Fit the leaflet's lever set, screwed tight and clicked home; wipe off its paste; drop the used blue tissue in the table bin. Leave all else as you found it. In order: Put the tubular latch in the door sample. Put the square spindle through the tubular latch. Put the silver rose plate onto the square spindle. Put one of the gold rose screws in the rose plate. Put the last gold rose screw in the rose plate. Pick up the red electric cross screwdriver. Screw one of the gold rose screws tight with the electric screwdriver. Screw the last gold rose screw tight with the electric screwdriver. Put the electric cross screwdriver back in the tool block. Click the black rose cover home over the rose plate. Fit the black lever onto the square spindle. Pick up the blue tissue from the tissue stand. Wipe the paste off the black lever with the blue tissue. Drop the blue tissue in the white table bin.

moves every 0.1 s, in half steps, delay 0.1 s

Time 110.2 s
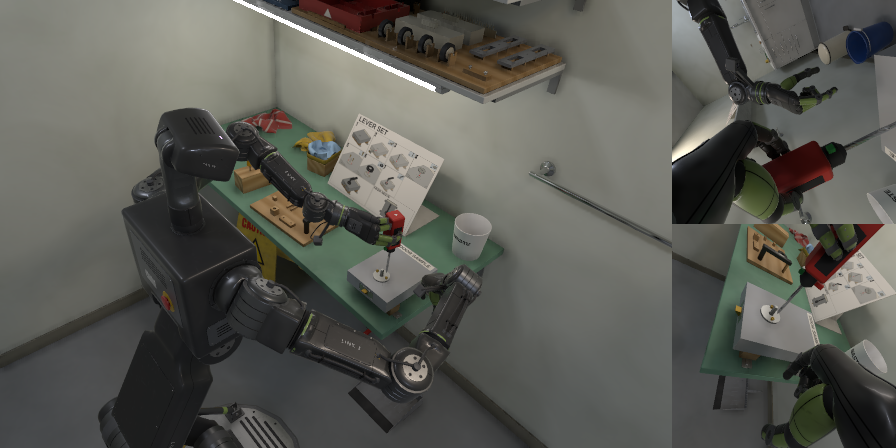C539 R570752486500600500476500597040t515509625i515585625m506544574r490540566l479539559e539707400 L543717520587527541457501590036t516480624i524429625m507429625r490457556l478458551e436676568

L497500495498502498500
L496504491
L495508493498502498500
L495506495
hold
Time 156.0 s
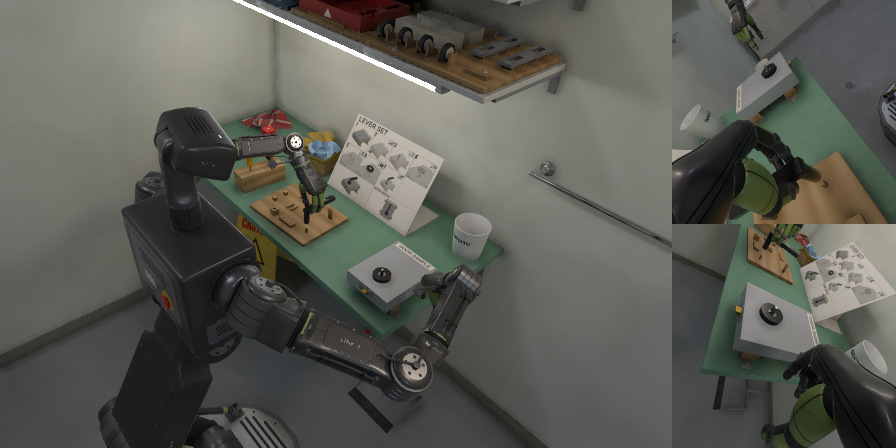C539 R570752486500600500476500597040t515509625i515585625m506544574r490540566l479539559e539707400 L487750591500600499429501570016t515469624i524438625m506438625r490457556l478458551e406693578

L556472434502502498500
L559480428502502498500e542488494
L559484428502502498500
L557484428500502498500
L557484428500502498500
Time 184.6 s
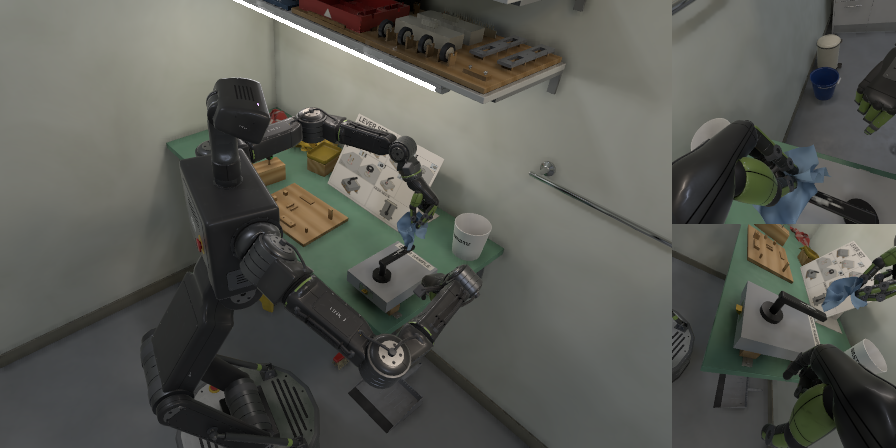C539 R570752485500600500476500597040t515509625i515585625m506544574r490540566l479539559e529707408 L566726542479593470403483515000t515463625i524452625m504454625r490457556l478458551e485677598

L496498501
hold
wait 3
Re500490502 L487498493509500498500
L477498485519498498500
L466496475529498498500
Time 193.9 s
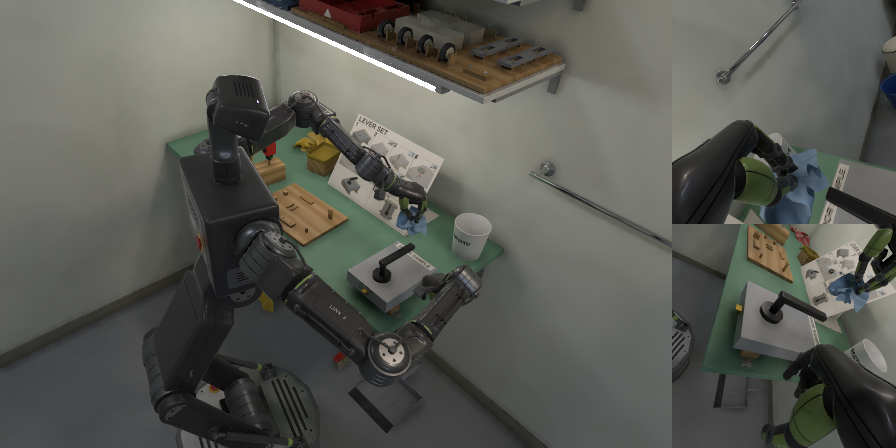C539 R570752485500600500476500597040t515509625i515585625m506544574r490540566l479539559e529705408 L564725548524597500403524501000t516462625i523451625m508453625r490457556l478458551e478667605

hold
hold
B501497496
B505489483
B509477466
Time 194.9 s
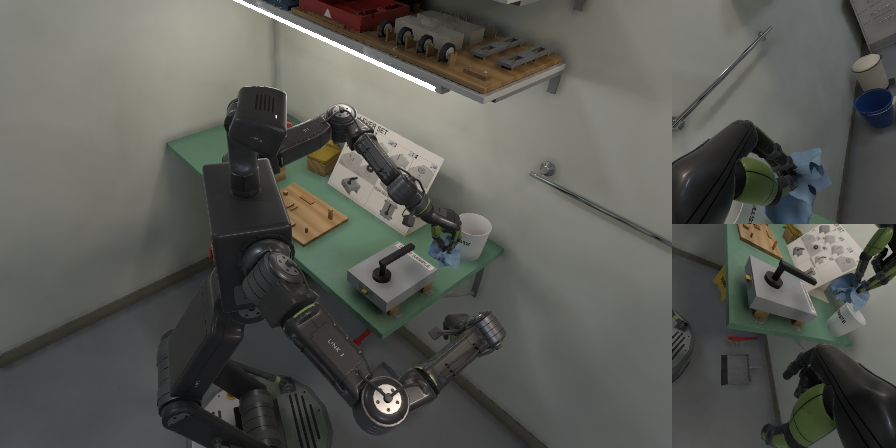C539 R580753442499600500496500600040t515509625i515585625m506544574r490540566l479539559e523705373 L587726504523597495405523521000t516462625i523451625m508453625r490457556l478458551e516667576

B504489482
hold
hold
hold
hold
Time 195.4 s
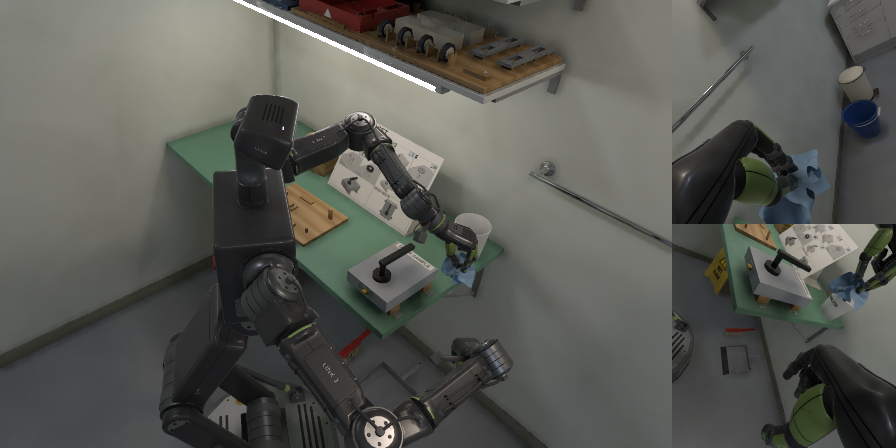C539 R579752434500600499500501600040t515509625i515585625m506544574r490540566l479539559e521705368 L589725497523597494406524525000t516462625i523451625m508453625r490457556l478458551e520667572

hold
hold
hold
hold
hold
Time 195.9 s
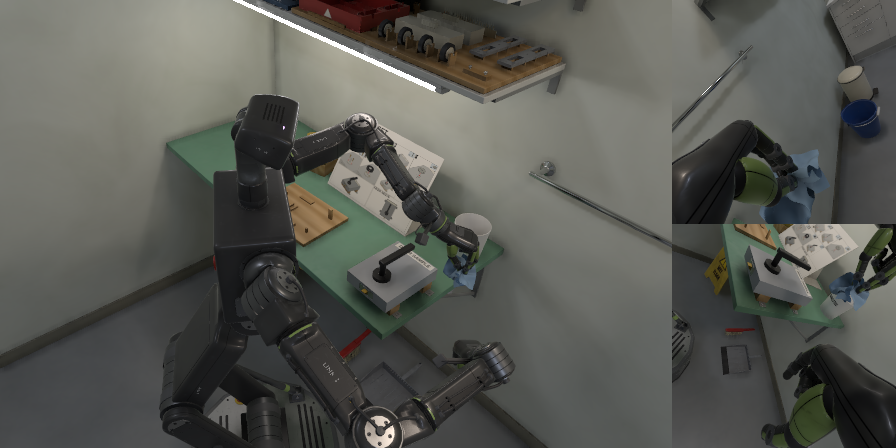C539 R580752432500600500501500600040t515509625i515585625m506544574r490540566l479539559e521705368 L590725495523597494406524525000t516462625i523451625m508453625r490457556l478458551e520667571

hold
L503498513500498502500
L510498531500494502500
L519498559499490504500
L526500581501488506500
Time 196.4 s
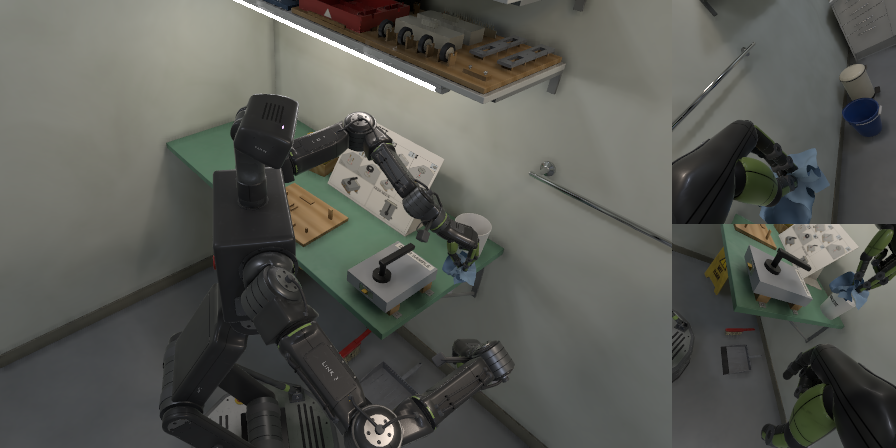C539 R580752433500600500501500600040t515509625i515585625m506544574r490540566l479539559e521705368 L591725499522597495405523523000t516462625i523451625m508453625r490457556l478458551e518667574

L531500596500486508500e480492529
L533498599500484508500
L533496599500484508500
L533498597498484508500
L533498597498484508500
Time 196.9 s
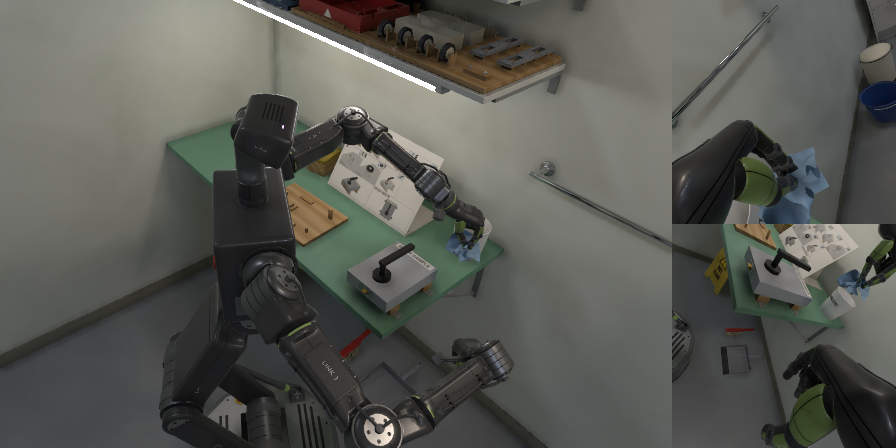C539 R580752433500600500501500600040t515509625i515585625m506544574r490540566l479539559e521705368 L601726525515599498402515509000t516462625i523451625m508453625r490457556l478458551e513667581

L533498599500484508500e494502507
L533498599500484508500e500504502
L533498597500484508500e502510498
L533500597500484508500e506512493
L533500597500484508500e513514484
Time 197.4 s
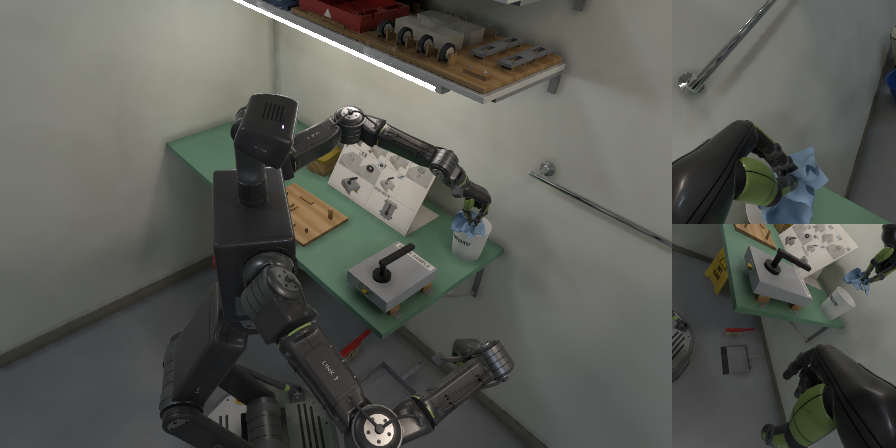C539 R580752433500600500501500600040t515509625i515585625m506544574r490540566l479539559e521705368 L610726551507600499400507494000t516462625i523451625m508453625r490457556l478458551e513669582

L530498592501486506500
L528498583499486506500
L521500566499488506500
L514498542
L504498519502498500500
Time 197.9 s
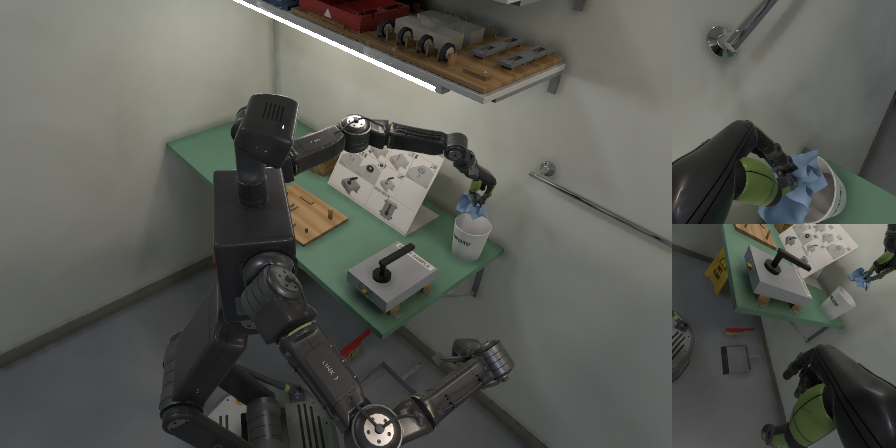C539 R580752433500600500501500600040t515509625i515585625m506544574r490540566l479539559e521705368 L618727573500600499402500482000t516462625i523451625m508453625r490457556l478458551e518673577

L498496508
hold
hold
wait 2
L496498499
L496498497
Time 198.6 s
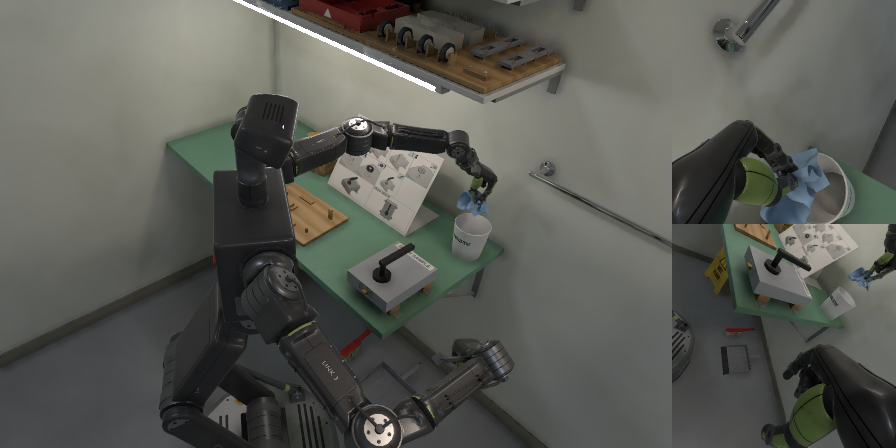C539 R580752433500600500501500600040t515509625i515585625m506544574r490540566l479539559e521705368 L619727575500600500402500482000t516462625i523451625m508453625r490457556l478458551e518673576

hold
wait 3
L498500502
L502508502
L508522502
L514540503
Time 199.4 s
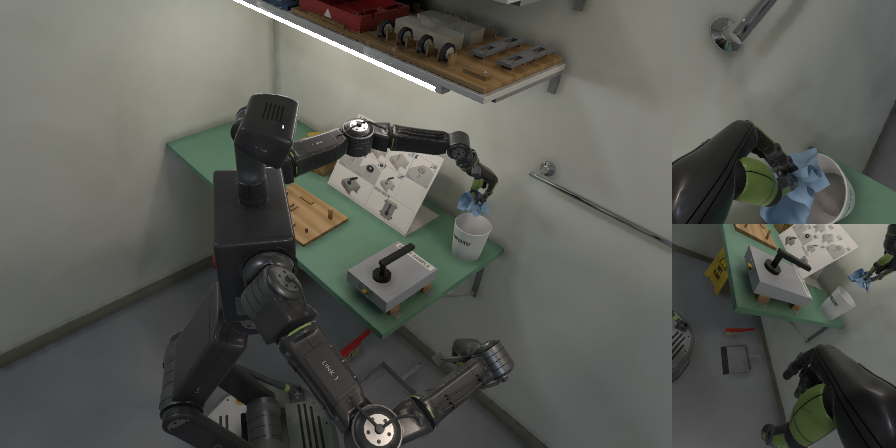C539 R580752433500600500501500600040t515509625i515585625m506544574r490540566l479539559e521705368 L620729575500600500402500482000t516462625i523451625m508453625r490457556l478458551e519675575

L515556505
L509560504
L502556502
L497552504
L493552505
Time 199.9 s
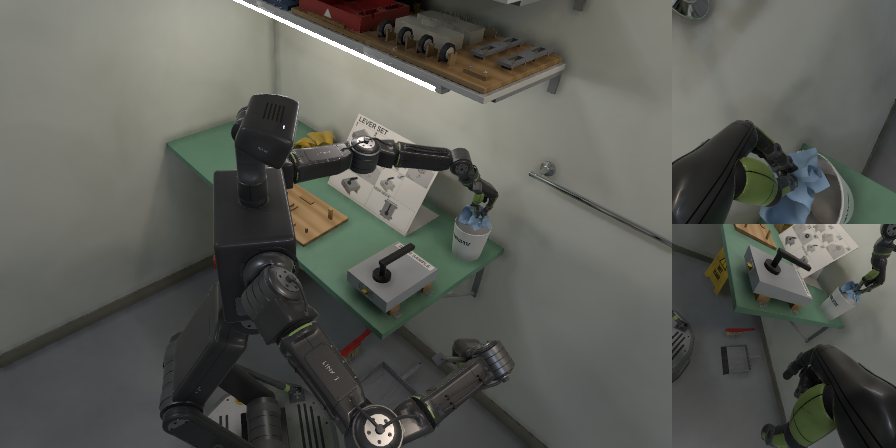C539 R580752433500600500501500600040t515509625i515585625m506544574r490540566l479539559e521705368 L623745576500600500402500482000t516462625i523451625m508453625r490457556l478458551e523685568

L493550503500498498500
L493548503
L494542501
L494530501
L492514500
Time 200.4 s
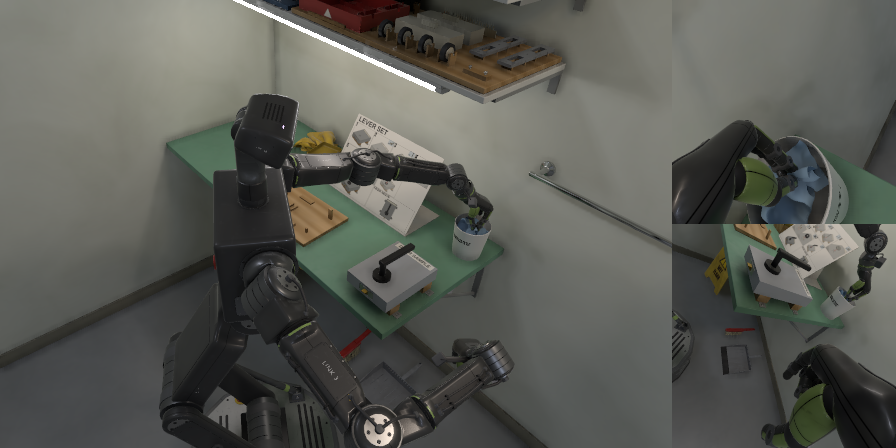C539 R580752433500600500501500600040t515509625i515585625m506544574r490540566l479539559e521705368 L622757576500600500402500481000t516462625i523451625m508453625r490457556l478458551e524693564

L492502500
hold
hold
hold
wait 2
L492496500
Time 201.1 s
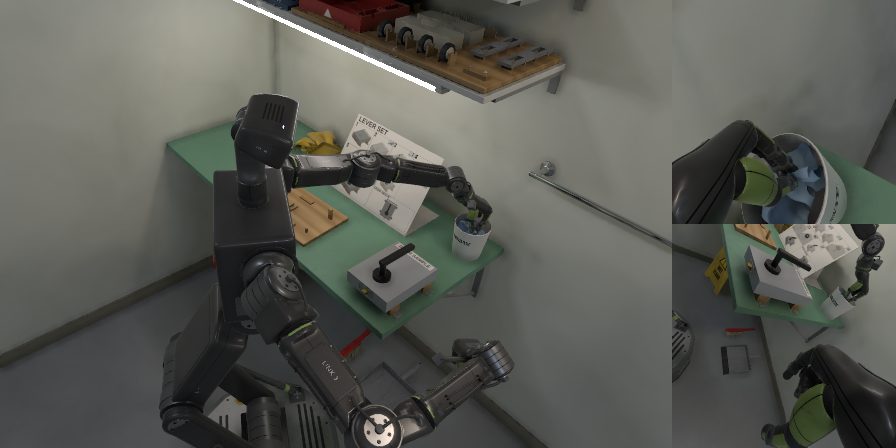C539 R580752433500600500501500600040t515509625i515585625m506544574r490540566l479539559e521705368 L622758576500600500402500481000t516462625i523451625m508453625r490457556l478458551e524693564

hold
hold
L494498499
hold
Lt501481493i498510496m498508496
Lt500491496i500501499m499498498r500501502l500501501
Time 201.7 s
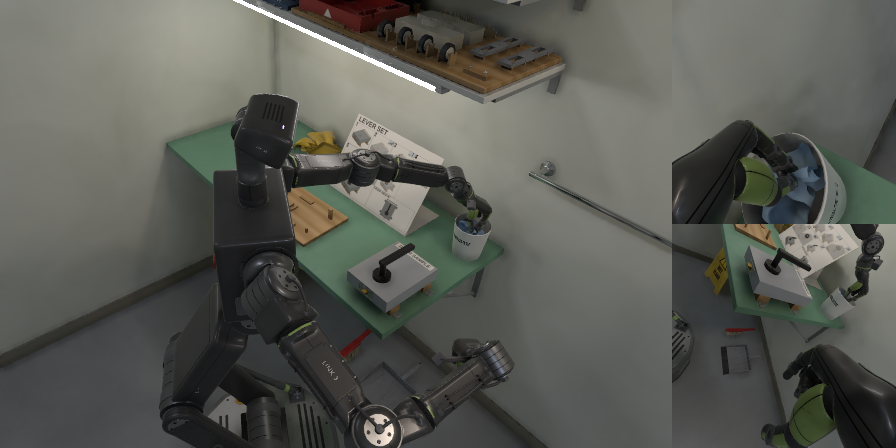C539 R580752433500600500501500600040t515509625i515585625m506544574r490540566l479539559e521705368 L622758576500600500402500481000t517462625i524450626m508453626r490457556l478458551e523693565

Lt499508499i501485502m500484500r500502507l501501503
Lt498519500i499476500m499474500r500502506l501502507
Lt498521501i499478500m499476501l500501505
Li499487499r500500502
Lt500505500r500500502l500500502
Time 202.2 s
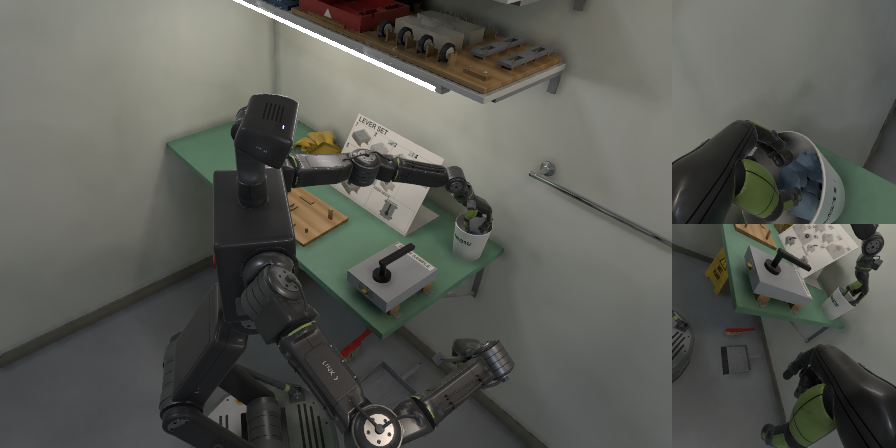C539 R580752433500600500501500600040t515509625i515585625m506544574r490540566l479539559e521705368 L622758576500600500402500481040t515481624i524426626m507426625r490460563l478460557e523693565

Lr500500502
Lr500500502
Lr500500502l501500501
hold
hold
L494482501
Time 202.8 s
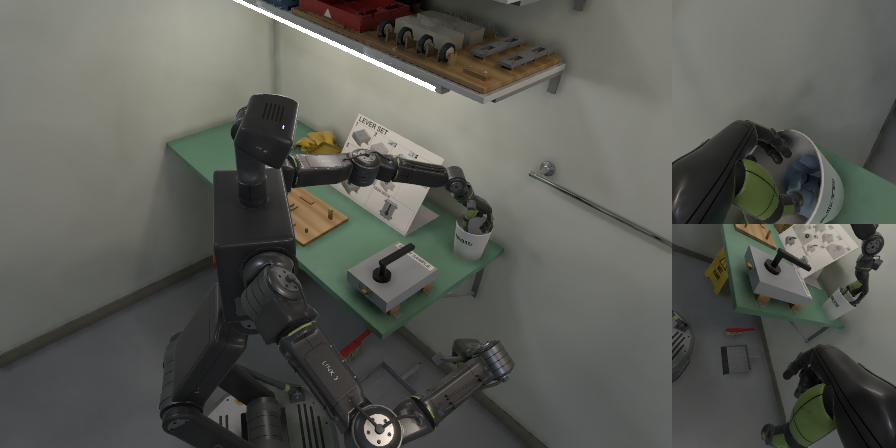C539 R580752433500600500501500600040t515509625i515585625m506544574r490540566l479539559e521705368 L622758576500600500402500481043t515482624i524425626m506425625r490460566l479461559e523693565

L494464501
L494440501e499460516
L492424498
L492412500
L486414499
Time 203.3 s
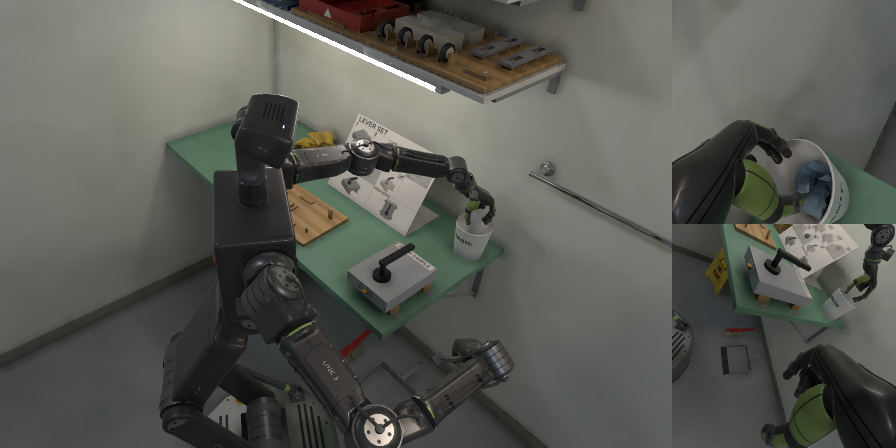C539 R580752433500600500501500600040t515509625i515585625m506544574r490540566l479539559e521705368 L622745576501600500402501481043t515482625i524425626m506424626r490460566l479460559e521682571

L472416496
L455420493
L435432491e453442560
L427446489e448452557
L436464491500500502500
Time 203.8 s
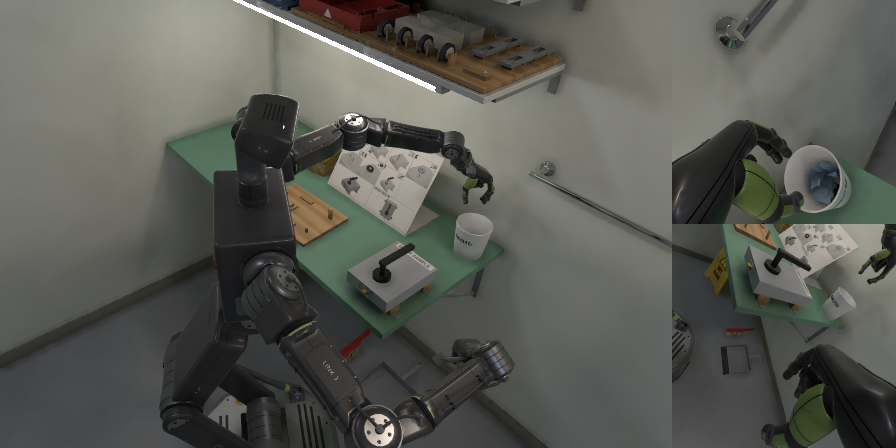C539 R580752433500600500501500600040t515509625i515585625m506544574r490540566l479539559e521706368 L611724574501600500402501481043t515482625i524425626m506424626r490460566l479460559e510668586

L458478494
L480490496
hold
hold
hold
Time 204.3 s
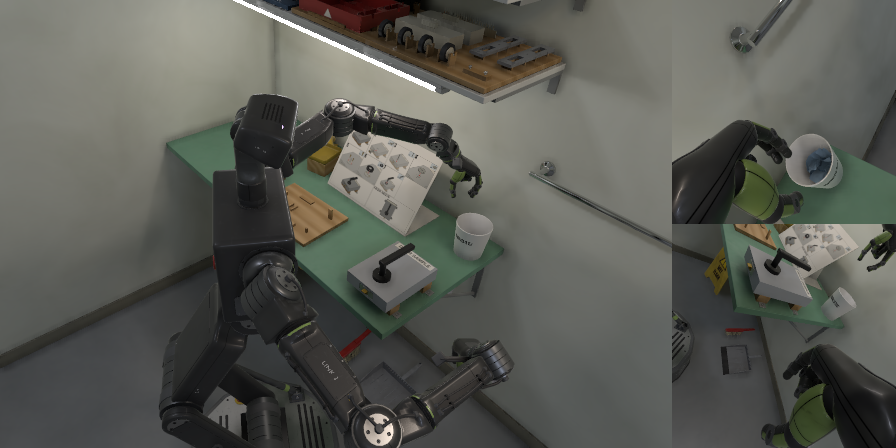C539 R580752433500600500501500600040t515509625i515585625m506544574r490540566l479539559e521706368 L604720573500600500402500481043t515482625i524425626m506424626r490460566l479460559e506666590

hold
hold
hold
L500498502
hold
hold
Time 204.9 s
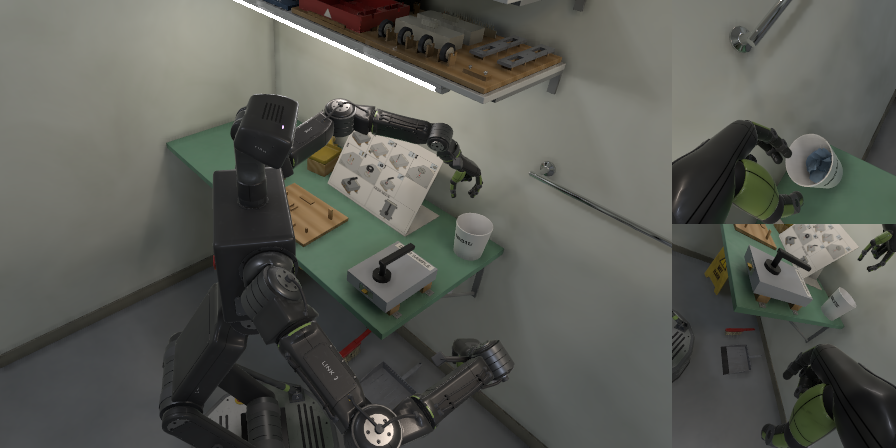C539 R580752433500600500501500600040t515509625i515585625m506544574r490540566l479539559e521706368 L604720573500600500402500481043t515482625i524425626m506424626r490460566l479460559e506666589

hold
hold
hold
hold
hold
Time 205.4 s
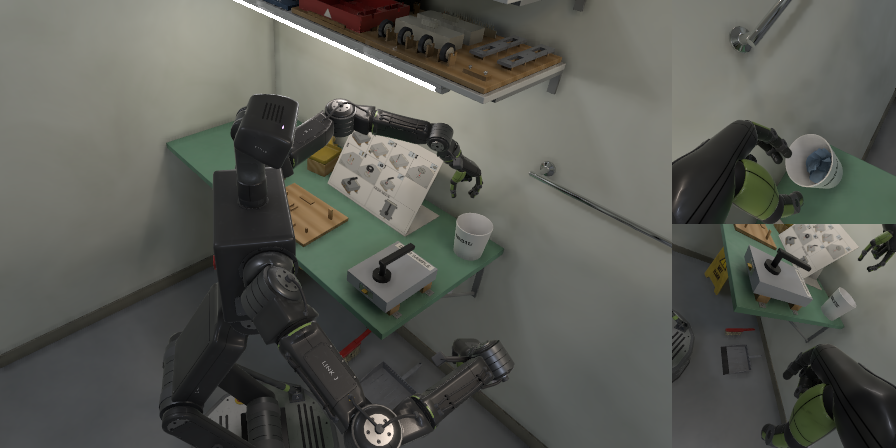C539 R580752433500600500501500600040t515509625i515585625m506544574r490540566l479539559e521706368 L604720573500600500402500481043t515482625i524425626m506424626r490460566l479460559e506666589

hold
hold
hold
hold
hold
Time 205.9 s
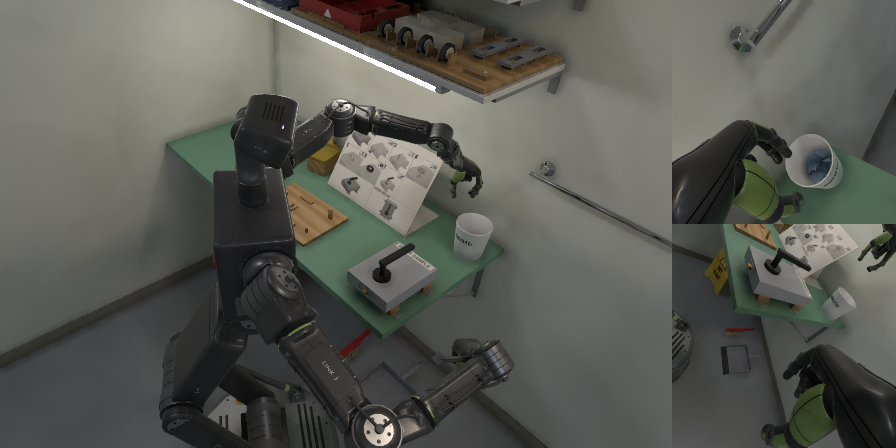C539 R580752433500600500501500600040t515509625i515585625m506544574r490540566l479539559e521706368 L604720573500600500402500481043t515482625i524425626m506424626r490460566l479460559e506666589

done
